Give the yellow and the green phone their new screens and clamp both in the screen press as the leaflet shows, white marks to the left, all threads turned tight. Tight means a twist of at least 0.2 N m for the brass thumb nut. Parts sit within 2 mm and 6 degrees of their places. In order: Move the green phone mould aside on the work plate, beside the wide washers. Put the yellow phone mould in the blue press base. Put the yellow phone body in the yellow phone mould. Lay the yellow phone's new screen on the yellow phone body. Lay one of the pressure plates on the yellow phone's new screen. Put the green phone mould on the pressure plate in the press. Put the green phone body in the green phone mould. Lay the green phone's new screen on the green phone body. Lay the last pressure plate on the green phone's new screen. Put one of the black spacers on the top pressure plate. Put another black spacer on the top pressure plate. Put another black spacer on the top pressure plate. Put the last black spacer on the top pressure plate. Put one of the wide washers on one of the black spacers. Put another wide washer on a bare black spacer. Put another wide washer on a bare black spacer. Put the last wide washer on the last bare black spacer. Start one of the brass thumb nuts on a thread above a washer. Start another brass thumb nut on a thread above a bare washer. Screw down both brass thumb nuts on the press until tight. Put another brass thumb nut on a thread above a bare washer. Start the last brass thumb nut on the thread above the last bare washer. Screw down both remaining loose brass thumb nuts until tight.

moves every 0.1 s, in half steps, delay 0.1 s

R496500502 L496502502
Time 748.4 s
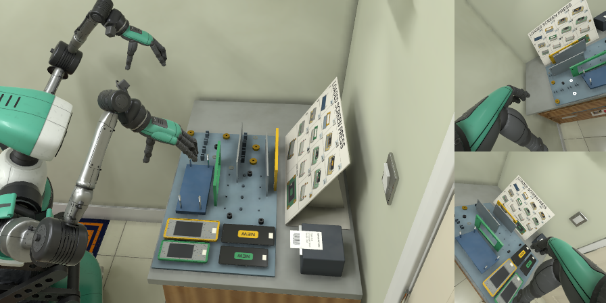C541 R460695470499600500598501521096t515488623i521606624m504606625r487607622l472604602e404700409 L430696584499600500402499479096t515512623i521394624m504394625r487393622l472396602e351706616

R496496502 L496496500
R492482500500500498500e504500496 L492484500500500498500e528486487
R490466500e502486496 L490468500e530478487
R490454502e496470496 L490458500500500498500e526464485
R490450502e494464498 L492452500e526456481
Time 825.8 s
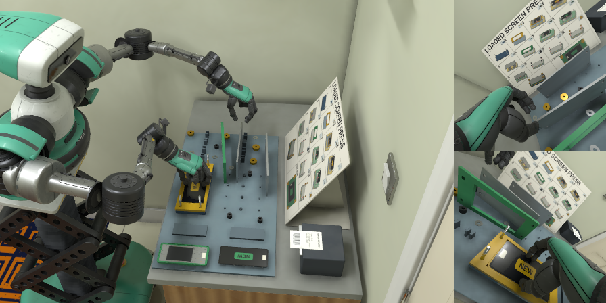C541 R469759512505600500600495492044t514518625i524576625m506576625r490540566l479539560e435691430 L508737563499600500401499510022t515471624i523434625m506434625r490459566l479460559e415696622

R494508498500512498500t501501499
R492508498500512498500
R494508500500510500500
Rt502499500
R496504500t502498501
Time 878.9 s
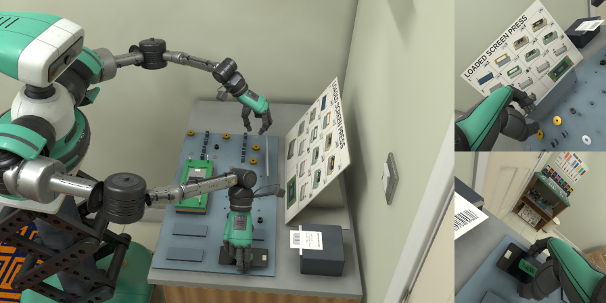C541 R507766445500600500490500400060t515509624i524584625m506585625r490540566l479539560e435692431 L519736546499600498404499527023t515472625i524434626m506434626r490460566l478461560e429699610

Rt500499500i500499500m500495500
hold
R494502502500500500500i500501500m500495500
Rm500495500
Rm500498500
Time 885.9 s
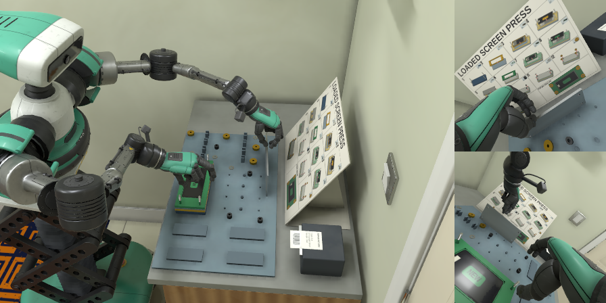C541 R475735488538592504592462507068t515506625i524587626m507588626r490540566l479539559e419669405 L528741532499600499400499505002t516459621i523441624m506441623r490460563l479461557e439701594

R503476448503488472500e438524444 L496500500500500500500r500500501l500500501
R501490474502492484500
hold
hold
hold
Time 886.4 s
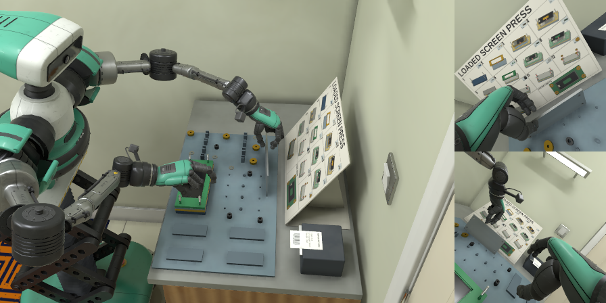C541 R477728476556582510581443514068t515506625i524587626m507588626r490540566l479539559e404673390 L528741532499600499400499505015t515468624i523438626m506438625r490460566l478461559e439701594

hold
hold
L494504500
L496512500
L496520500
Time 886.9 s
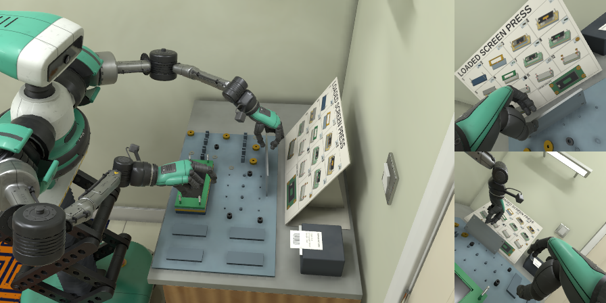C541 R477729476556582510581443513068t515506625i524587626m507588626r490540566l479539559e404673391 L528741532499600499400499505015t515468624i523438626m506438625r490460566l478461560e439701594

L496524500
L494526500
L494526500
L496518500
L498512500
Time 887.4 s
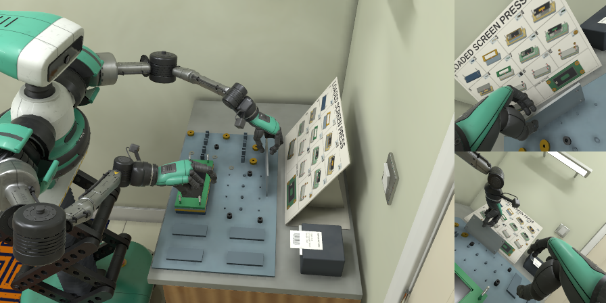C541 R477729476556583510581444513068t515506625i524587626m507588626r490540566l479539559e404673391 L528747532499600499400499505015t515468624i523438626m506438625r490460566l478461560e438704594

hold
hold
hold
Rt500494500i500507500m500506500 Lt500495500i500506499m500505500
Rt500488500i499512500m500512500
Rt500484499i499515499m499516500 Li500506500m500505500
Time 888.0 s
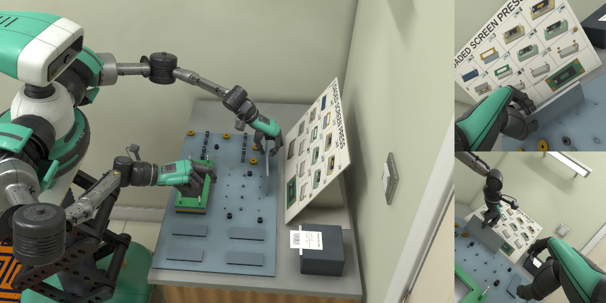C541 R477729476556583510581444513070t515505625i524589626m507589626r490540566l479539559e404673391 L528748532499600499400499505014t515468624i523439626m506439625r490460566l478461560e438704594

Rt500488498i500511498m499512499 Lt500496500i500504500m500505500
Lt500496500i500504500m500505500
Ri500503499 Lt500496500i500505500m500505500
Lt500497499i500502499m500501499
R498500502502500496500 L496500502t501490496i499504498m500504497r500500498l501500498
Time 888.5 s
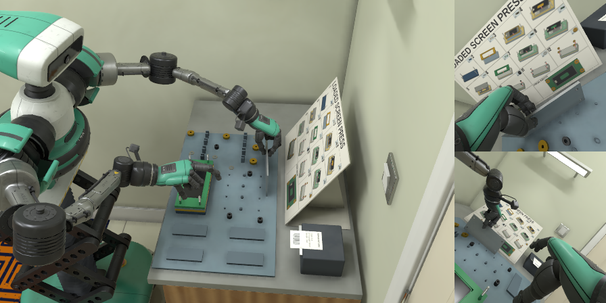C541 R477729476556583510581444513096t515488623i524605624m506606625r490540566l479539559e404673391 L528748532499600499400499505002t515463625i524446626m506446626r490460566l478461560e438704594

R502496510506500486500 L496490502t502483493i498507496m499506496r500500497
R509490524509502472500 L494474500t502482493i498509496m499508496l501499497
R521480549515500456500 L490452494498496500500r500500497
R534472571521500445500e584544566 L482432488494490500500r500500497l501499498
R540466583522500441500e590546588 L469416479490486498500l500500498e514474488
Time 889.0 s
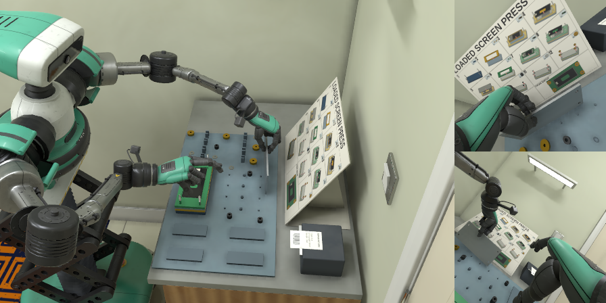C541 R481725482570569515569428509096t515488623i524606624m506606625r490540566l479539559e411678394 L527744532499600499400499504000t515461624i524446625m506446625r490460563l479460557e439703594

R540464587522500439500e585552598 L457408471490484498500r500500497l500500498e514470488
R540464585524500437500e573556604 L451400465490482500500e516468482
R538468581524500439500e559558608 L447400463488482500500r500499497l500499498e517470476
R530474563521498449500 L447400461488482500500e517470472
R517484542517498462500e522548561 L449404463488482498500e519468467
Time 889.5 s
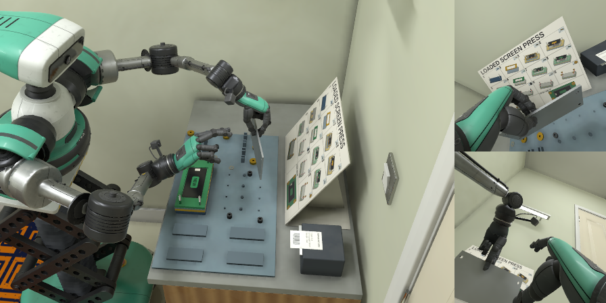C541 R495713505596515525518402488096t515488623i524606624m506606625r490540566l479539559e432693423 L516717523501599488401500488000t515461624i524446625m506446625r490460558l478459553e441693593

R506494518509500480500e507538530 L457422469490482498500r500499498l500499498
Re502518512 L467442479492486500500
R496500500500500498500 L482468486496492500500
Li497509496r499498499
hold
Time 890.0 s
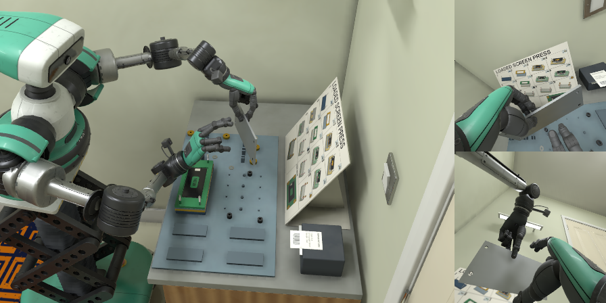C541 R496711509597501525505402483096t515488623i524606624m506606625r490540566l479539559e433697427 L508702517504598482403499476000t515461624i524446625m506446625r490458556l478458551e443689590

L496500502
hold
hold
hold
L496500500498500500500
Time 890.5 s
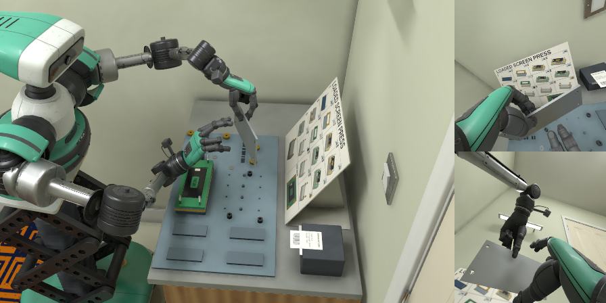C541 R496711509597501525505402483096t515488623i524606624m506606625r490540566l479539559e433697427 L508702517504598482403499476000t515461624i523446625m506447625r490457556l478458551e443689590

hold
hold
hold
hold
hold
hold
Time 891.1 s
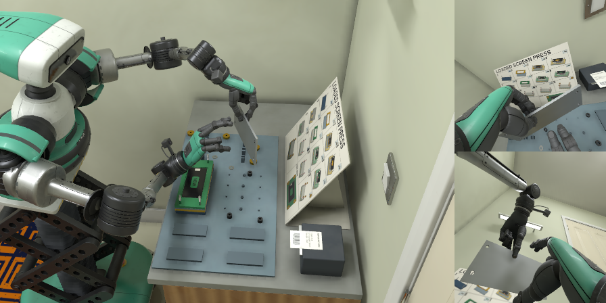C541 R496711509597501525505402483096t515488623i524606624m506606625r490540566l479539559e433697427 L508702517504598482403499476000t515461624i523446625m506447625r490457556l478458551e443689590

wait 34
Lt501483493m500506497
hold
hold
hold
hold
hold
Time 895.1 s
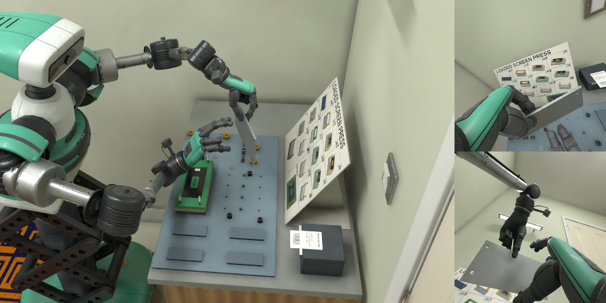C541 R496711509597501525505402483096t515488623i524606624m506606625r490540566l479539559e433697427 L508702517504598482403499476000t514461624i523446625m506446625r490457556l478458551e443689590

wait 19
Lt503483494m499507497
hold
hold
hold
hold
hold
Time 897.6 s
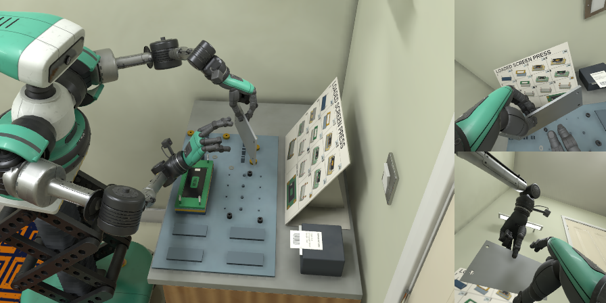C541 R496711509597501525505402483096t515488623i524606624m506606625r490540566l479539559e433697427 L508702517504598482403499476000t515461624i523446625m506446625r490457556l478458551e443689590

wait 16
R500500504498500500500
R506498508496500502500
R512496512494502504500
R516496514492502506500
R522498515494502504500
R526500513
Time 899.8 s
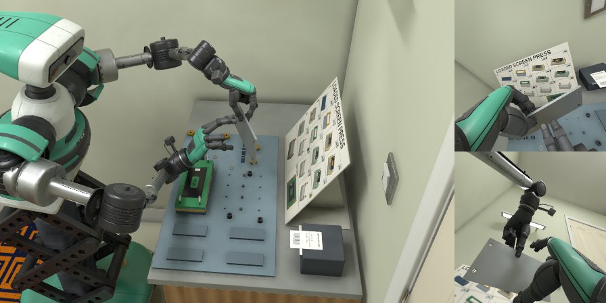C541 R500711511597505524508401487096t515488623i524606624m506606625r490540566l479539559e434696428 L508702517504598482403499476000t515461624i523446625m506446625r490457556l478458551e443689590

R528502511
R526502507
R516502506e504502518
R508500502 L496498500
hold
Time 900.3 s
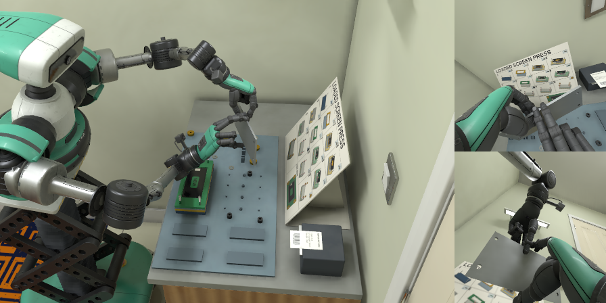C541 R507712514597505524509401487096t515488623i524606624m506606625r490540566l479539559e435696432 L508702517504598482403499476000t515461624i523446625m506446625r490457556l478458551e443689590

hold
hold
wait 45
R498500502t500509502i500492502m500495501
Rt500510502i500491502m500494501
Rt500509501i500492501
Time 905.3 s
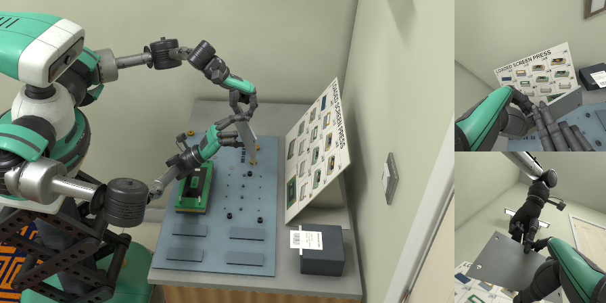C541 R508711514597505524509401487096t515492624i523602625m506604625r490540566l479539559e435696432 L508702517504598482403499476000t515461624i523446625m506446625r490457556l478458551e443689590

Rt500501500i500497500m501500500
Rt500509502i500497501m500496500r500500499
Rt501519503i500493502m500492501r500500497l500500498
Rt501527502i499489502m500488500
Rt501525501i499488502r500500497l501500497
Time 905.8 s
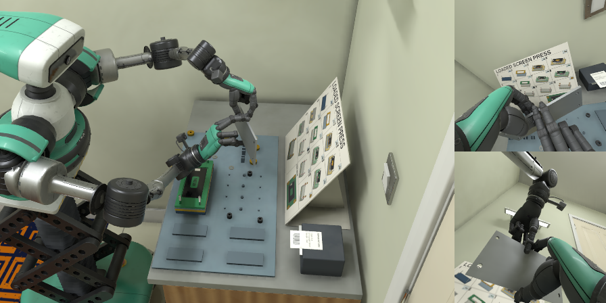C541 R508711514597506524509401487089t515496625i524599626m506602626r490540564l479539558e435696432 L508702517504598482403499476000t515461624i523446625m506446625r490457556l478458551e443689590

Rm500488500r500500497
Rl501501498
Rr500500497l500500498
Rl500500498
Rr500500497l500500498
hold
Rr499501498l500501498 L496502500t501487495i499507498m500505498
Lt500495498i500502499m500502499
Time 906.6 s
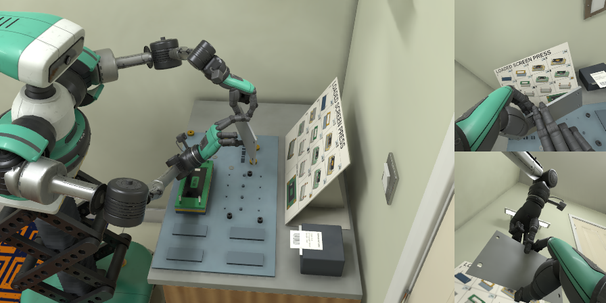C541 R508711514597506524509401488088t515497625i523599626m506601625r491540558l479540553e435696432 L508702517504598482403499476000t515461624i523446625m506446625r490457556l478458551e443689590

L496500500t500501500i500499500m500499500
Rr500501499l500501499 Lt500501500m500499500
Lt500502500i499498500m500498500
Lt500502500i500498500m500498500
Ri500489502r500502499 Lt500505500i500494500m500494500r500501501l500501501
Lt500508500i500490500m500490500r500501502l500500503
Lr500502506l501502505
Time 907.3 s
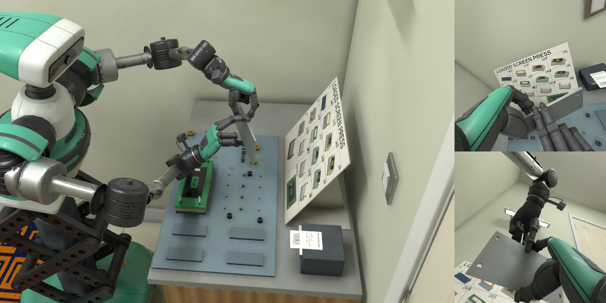C541 R508711514597506524509401487088t515497625i524598626m506601625r490542556l478541551e435696432 L508702517504598482403499476010t514466624i523441625m506441625r490458556l478459551e443689590

Li500495500r500501504l501501503
Lr500502504l501502505
Lt501501500r500502504
R496500500500500502500
R490502500496504512500 L496490502r500500502l500500502
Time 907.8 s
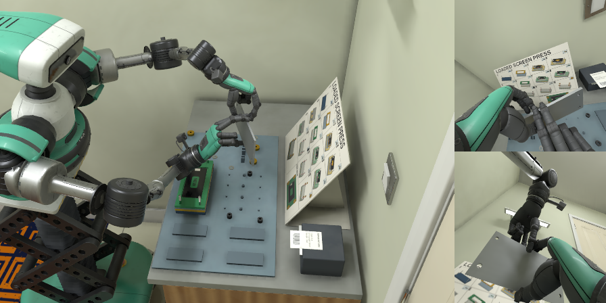C541 R508712514597506524509401487089t515497625i524598626m506601625r490543556l478541551e435696432 L508702517504598482403499476023t515472624i523434625m506434625r490461564l479461558e443689590

R480508501493508528500 L494478504r500499502
R462518499489512546500e496486482 L492468508500504500500
R448528499486514558500e496484484 L490468512502508500500
R436536500486516564500e498490490 L485496524504522500500
R432544500488516568500 L479534537506536500500
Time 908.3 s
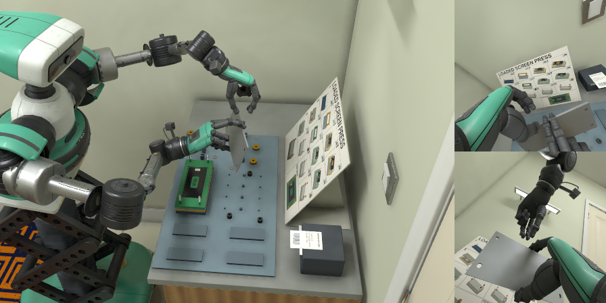C541 R500718514590543513544410494088t515497625i524598626m506601625r490543556l478541551e434693428 L508696519503598483402499480023t515472624i523434625m506434625r490460566l478461560e442686591

R432548502492516568500e502508508 L473564551506544502500
R432550502494516568500e502512514 L470576557506544502500
R432552500496516570500e502520516 L468582557504542500500
R436552496498518570500e500526516 L465582555504542498500
R442552496502518570500e500532514 L465584555506540500500
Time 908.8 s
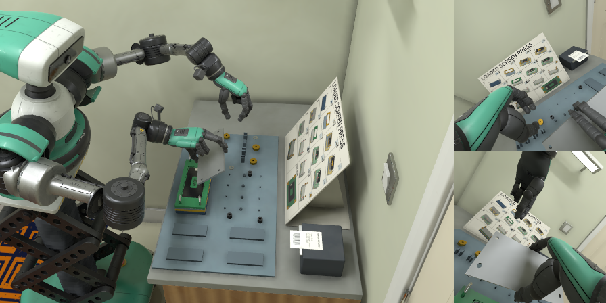C541 R481733513547588499588453488088t515497625i524598626m506601625r490543556l478541551e434695430 L501714533497599488402499519023t515472624i523434625m506434625r490460566l478461560e431695608

R450550497506516566500e498532512 L468582557506538500500
R464542497505514556500 L468584557504538498500
R480526499505510540500 L470582557504540498500
R490514500503506520500 L468584557504540498500
R494504500500502506500 L467586555504540496500
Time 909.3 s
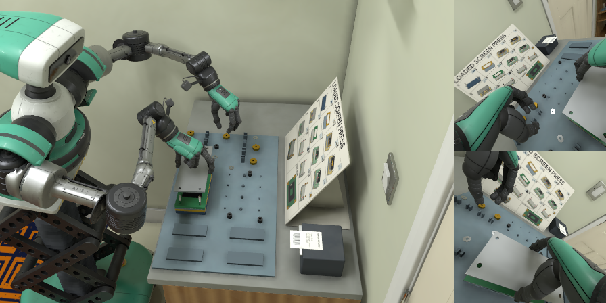C541 R469744512500600500597500476088t515497625i524599626m506601625r490543556l478541551e434702433 L493736548496600494415499553023t515472624i523434625m506434625r490460566l478461560e413698623

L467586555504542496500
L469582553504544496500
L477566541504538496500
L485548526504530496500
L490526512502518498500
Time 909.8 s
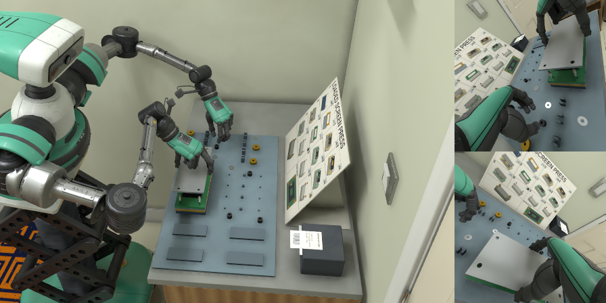C541 R469744512499600500597501476088t515497625i524599626m506601625r490543556l478541551e434703433 L486755561498600498439500579023t515472624i523434625m506434625r490460566l478461560e401698628

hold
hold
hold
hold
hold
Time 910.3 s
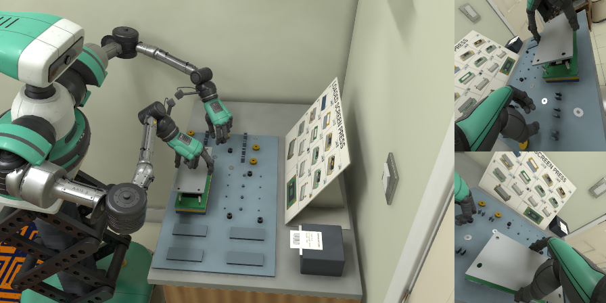C541 R469744512499600500597501476088t515497625i524599626m506601625r490543556l478541551e434703433 L486758562499600499443500582023t515472624i523434625m506434625r490460566l478461560e401698629

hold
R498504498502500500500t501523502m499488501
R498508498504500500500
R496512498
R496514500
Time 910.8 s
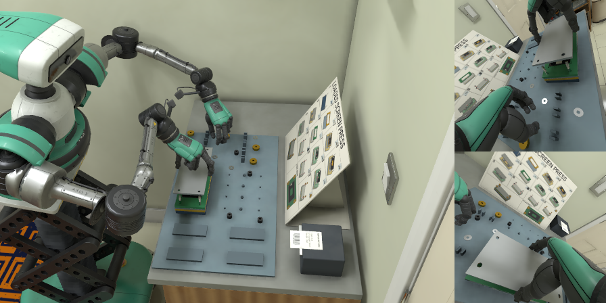C541 R469745512499600502597501476089t515497625i524598626m506601626r490543556l478541551e434704432 L486758562499600499443500582023t515472624i523434625m506434625r490460566l478461560e401698628

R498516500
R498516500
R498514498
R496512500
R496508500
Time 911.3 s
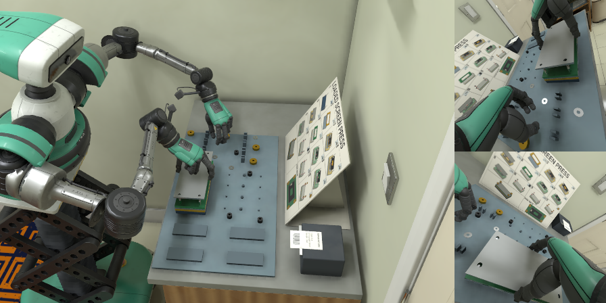C541 R469749512499600501597501476089t515497625i524599626m506601626r490543556l478541551e433705432 L486758562499600499443500582023t515472624i523434625m506434625r490460566l478461560e401698628

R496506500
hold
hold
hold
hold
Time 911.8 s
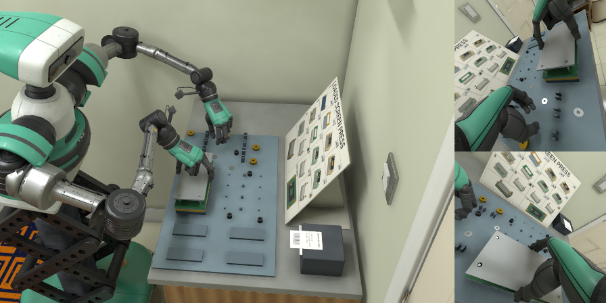C541 R469750512499600502597501476089t515497625i524599626m506601626r490543556l478541551e433706432 L486758562499600499443500582023t515472624i523434625m506434625r490460566l478461560e401698628

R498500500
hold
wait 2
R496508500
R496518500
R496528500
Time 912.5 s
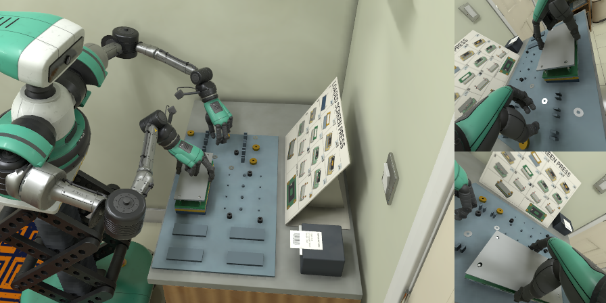C541 R469751512499600502597501476089t515497625i524599626m506601626r490543556l478541551e433706432 L486758562499600499443500582023t515472624i523434625m506434625r490460566l478461560e401698628

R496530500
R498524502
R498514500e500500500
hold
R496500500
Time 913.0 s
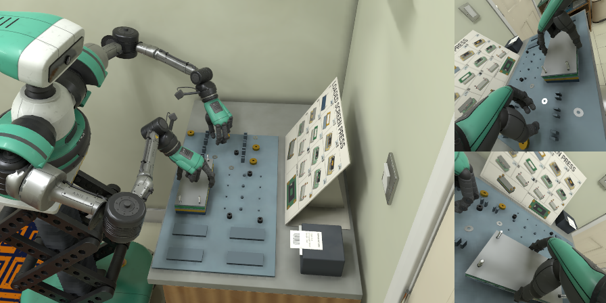C541 R469757512499600502597501476089t515497625i524598626m506601626r490543556l478541551e432709432 L486758562499600499443500582023t515472624i523434625m506434625r490460566l478461560e401698628

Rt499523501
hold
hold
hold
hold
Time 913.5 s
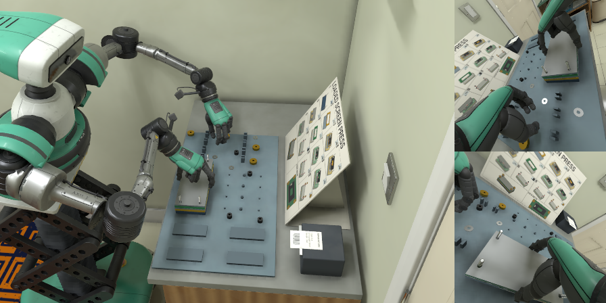C541 R469757512499600502597501476088t515497625i524599626m506601626r490543556l478541551e432709432 L486758562499600499443500582023t515472624i523434625m506434625r490460566l478461560e401698628

Rt500511501i500494501m500494500 L504500496
Rt501500500i500499500m500499500 L512500492
Rt500499500i500501500m500501500 L516500492
R498498500t500499500i500502500m500502500 L514500492
R498492500t500499500i500502500m500502500 L506500494
R502484496t500498500i500502500m500503500
